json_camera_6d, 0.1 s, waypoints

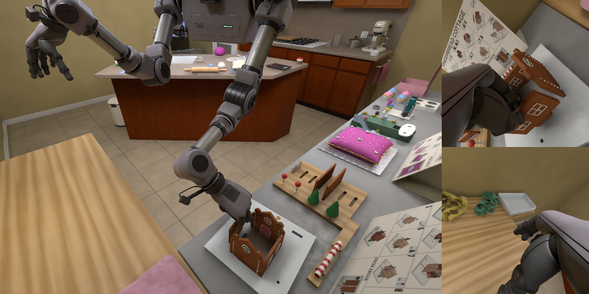R -490 -210 610, -1 87 50, -96 -14 22, 96, tips 15 -12 123, 26 105 124, 5 106 125, -16 106 122, -40 102 103. L 53 214 619, 23 64 73, -80 -30 52, 2, tips 15 -37 124, 21 -54 126, 5 -54 125, -12 -43 56, -28 -40 51. Base. Camera 630, -1 -82 -57
{"right": {"position": [-0.490, -0.210, 0.610], "rotation": [-0.265, 0.479, -0.837, -0.964, -0.143, 0.223], "gripper": 0.096, "thumb": [0.015, -0.012, 0.123], "index": [0.026, 0.105, 0.124], "middle": [0.005, 0.106, 0.125], "ring": [-0.016, 0.106, 0.122], "little": [-0.040, 0.102, 0.103]}, "left": {"position": [0.053, 0.214, 0.619], "rotation": [-0.559, 0.702, -0.442, -0.796, -0.303, 0.524], "gripper": 0.002, "thumb": [0.015, -0.037, 0.124], "index": [0.021, -0.054, 0.126], "middle": [0.005, -0.054, 0.125], "ring": [-0.012, -0.043, 0.056], "little": [-0.028, -0.040, 0.051]}, "base": [0.000, 0.000, 0.000]}

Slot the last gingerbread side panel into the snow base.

{"right": {"position": [-0.490, -0.209, 0.610], "rotation": [-0.265, 0.479, -0.837, -0.964, -0.143, 0.223], "gripper": 0.096, "thumb": [0.015, -0.012, 0.123], "index": [0.026, 0.105, 0.124], "middle": [0.005, 0.106, 0.125], "ring": [-0.016, 0.106, 0.122], "little": [-0.040, 0.102, 0.103]}, "left": {"position": [0.055, 0.215, 0.618], "rotation": [-0.559, 0.701, -0.443, -0.796, -0.303, 0.524], "gripper": 0.000, "thumb": [0.021, -0.070, 0.108], "index": [0.019, -0.033, 0.116], "middle": [0.005, -0.040, 0.117], "ring": [-0.012, -0.043, 0.055], "little": [-0.027, -0.039, 0.051]}, "base": [0.000, 0.000, 0.000]}
